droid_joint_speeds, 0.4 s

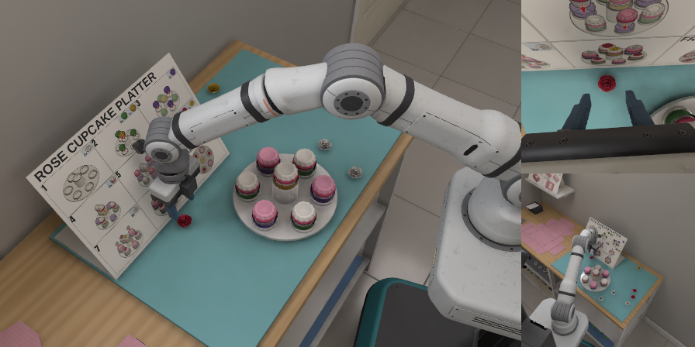R joints -14 56 68 -1 57 26, 721 158 85, 0 -1 -100, -21 -98 1, 50. Torso joints 580. Camera 325 736 1096, 20 -56 -80, -95 -32 -1

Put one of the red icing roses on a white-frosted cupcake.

[0.00, 0.09, -0.01, 0.00, -0.08, 0.00, 0.55, 0.000]
